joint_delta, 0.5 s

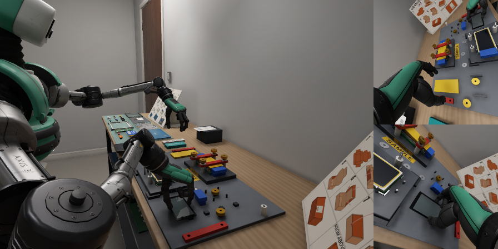R joints 54 60 -67 132 27 -83 70, 434 -173 28, 2 -8 -100, 100 -5 2, 27, tips 15 18 124, 15 76 125, 6 44 75, -10 40 66, -22 39 60. L joints 77 53 -60 82 98 -71 -36, 579 228 147, 1 -1 -100, -50 87 -1, 65, tips 15 -7 124, 24 -87 125, 6 -87 125, -10 -40 66, -21 -39 60. Torso joints 251. Base. Camera 212 -714 400, 40 89 -23, 91 -41 1

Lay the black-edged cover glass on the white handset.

R498499498497498503500483t502515497i502484497m500500497r500500497l501500497 L501499500498500499500501t500500501i500500500m500500500r500500499l500500500 B500500500
